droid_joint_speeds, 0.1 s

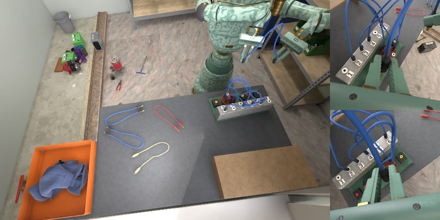R joints 122 7 -86 74 -144 116 36, 601 -24 345, 58 -11 -80, -18 -98 0, 14. L joints 113 46 -78 94 -99 74 -19, 589 136 348, 48 -58 -66, -77 -64 0, 14. Torso joints 312. Base. Camera 1276 -300 1028, -44 -13 -89, -14 99 -7

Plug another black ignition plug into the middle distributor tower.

[-0.31, 0.15, -0.26, 0.44, -0.17, -0.51, 0.67, 1.00, -0.36, 0.19, 0.02, 0.36, -0.13, -0.49, 0.25, 1.00, 0.007, 0.000, 0.000, 0.00]
